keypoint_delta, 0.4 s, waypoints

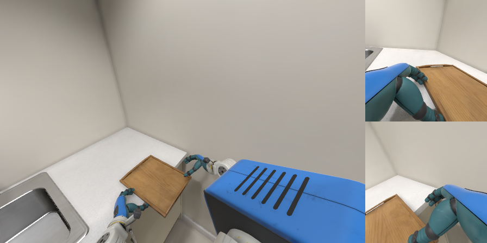R 20 529 467, -83 56 -2, 4 9 99, 84, tips 15 -3 124, 21 96 125, 4 96 125. L -196 565 327, 40 63 67, 82 9 -57, 85, tips 13 4 124, 22 -96 125, 4 -96 125. Base. Head -46 29. Camera 1494, 0 48 88, 100 0 0

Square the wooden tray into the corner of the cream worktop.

R511504488484502532519497537t500500500i500500500m500500500 L522502561499495506506495502t502499501m500500500 B500500500
